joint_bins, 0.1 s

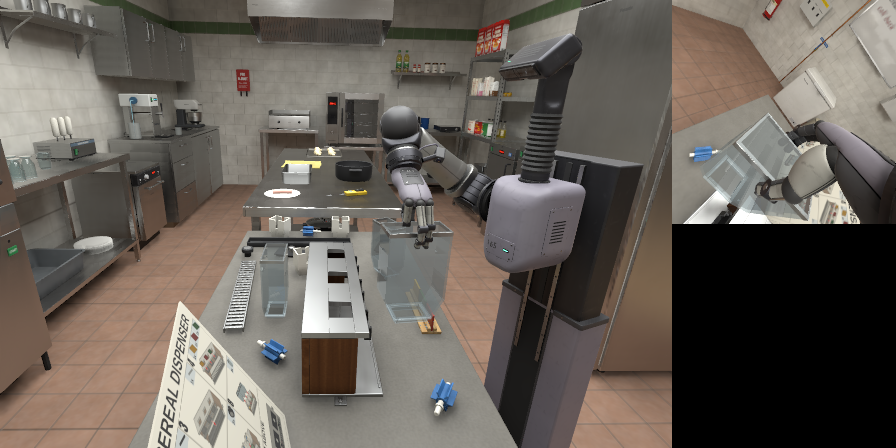R joints 129 18 75 82 -43 -59 -18, 460 121 334, -1 -1 -100, 24 97 -1, 52, tips 13 7 105, 19 71 105, 5 71 105, -9 36 47. Torso joints 735. Base. Camera 823 628 563, -36 -87 -33, -92 38 2

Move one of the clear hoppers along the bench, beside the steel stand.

120 111 127 101 129 124 122 116 128 128 128 128 128 128 128 128 128 128 128 128 128 128 128 128
